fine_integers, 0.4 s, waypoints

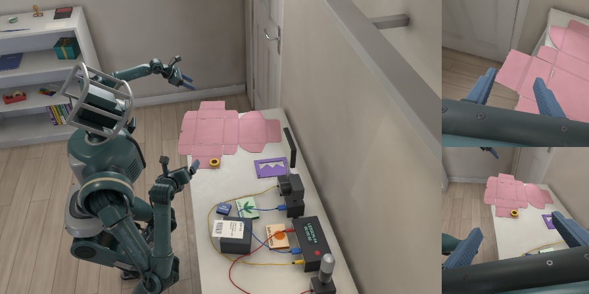R 313 -138 301, 31 87 -39, 91 -14 40, 110. L 391 606 153, 75 6 -66, 6 -100 -2, 60. Base. Camera 379 -1174 1342, 6 73 -68, 99 -14 -7
31347,-13754,30114,-15519,-17258,-14162,11000,39110,60639,15290,-28170,-788,-12844,6017,0,0,0

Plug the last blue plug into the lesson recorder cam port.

done
